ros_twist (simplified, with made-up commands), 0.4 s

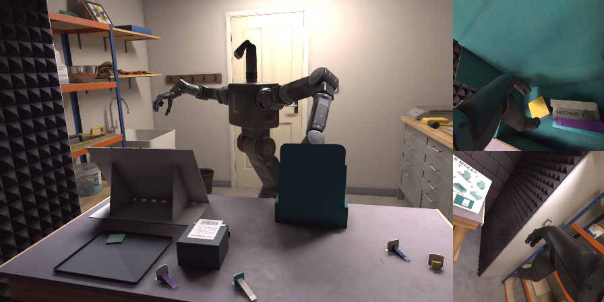R 425 -298 1204, 41 11 -91, 87 24 42, 57, tips 15 10 124, 24 83 126, 7 83 125, -10 40 67, -21 39 59. L 223 767 958, 0 1 -100, -27 -96 -1, 62, tips 15 -8 124, 24 -85 125, 7 -85 125, -10 -41 65, -21 -39 59. Base. Camera 1011 1492 1414, -48 -84 -24, -87 50 -4

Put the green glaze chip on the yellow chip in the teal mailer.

right_twist: {linear: {x: -0.001, y: -0.002, z: 0.000}, angular: {x: 0.00, y: 0.00, z: 0.00}}
right_gripper: {position: 0.058}
right_thumb: {thumb_x: 0.000, thumb_y: 0.000, thumb_z: 0.000}
right_index: {index_x: 0.000, index_y: 0.000, index_z: 0.000}
right_middle: {middle_x: 0.000, middle_y: 0.000, middle_z: 0.000}
right_ring: {ring_x: 0.000, ring_y: 0.000, ring_z: 0.000}
right_little: {little_x: 0.000, little_y: 0.000, little_z: 0.000}
left_twist: {linear: {x: 0.001, y: -0.002, z: 0.112}, angular: {x: 0.00, y: 0.00, z: 0.00}}
left_gripper: {position: 0.063}
left_thumb: {thumb_x: 0.000, thumb_y: 0.000, thumb_z: 0.000}
left_index: {index_x: 0.000, index_y: 0.000, index_z: 0.000}
left_middle: {middle_x: 0.000, middle_y: 0.000, middle_z: 0.000}
left_ring: {ring_x: 0.000, ring_y: 0.000, ring_z: 0.000}
left_little: {little_x: 0.000, little_y: 0.000, little_z: 0.000}
cmd_vel: {linear: {x: 0.000, y: 0.000}, angular: {z: 0.000}}
